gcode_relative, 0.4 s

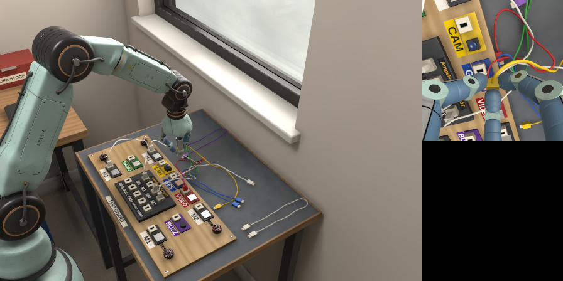R 474 -70 123, 6 8 -100, 39 -92 -5, 10, tips 0 -14 146, 12 7 146, -9 5 145. Base. Camera -279 -744 934, 64 46 -61, 58 -81 0

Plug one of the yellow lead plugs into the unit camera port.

G91 G1 X5.8 Y46.2 Z-20.6 A6.1 B-4.4 C14.6 S0.0
